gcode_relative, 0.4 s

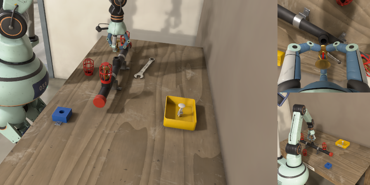R 382 180 959, 1 0 -100, 1 100 0, 18, tips 0 -17 132, 13 7 132, -16 9 132. Base. Camera 639 -943 1471, -10 83 -55, 99 16 7

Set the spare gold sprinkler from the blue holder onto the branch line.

G91 G1 X-1.1 Y-0.3 Z-32.1 A0.0 B0.0 C0.0 S2.3
